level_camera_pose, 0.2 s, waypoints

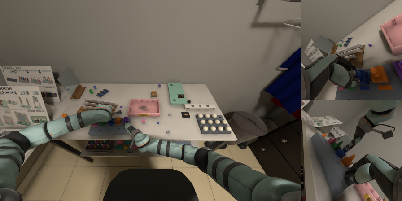R -162 619 323, -37 82 44, -52 -57 63, 0, tips 12 40 102, 20 41 105, 6 44 106. L -280 578 372, 0 100 0, 57 0 -82, 21, tips 13 -23 104, 20 -57 105, 5 -56 105. Base. Head 0 45. Camera 673, 0 73 68, 100 0 0
R459655331463582544448443563000t500500500i500500500m500500500 L430645343500600500557500418021t500500500i500500500m500500500 B500500500 E500500

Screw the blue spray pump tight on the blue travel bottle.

R460655331464582544448443563000t501500500i499497499m499496499 L430645343500600499506499400006t501490498i499504499m500504499 B500499500
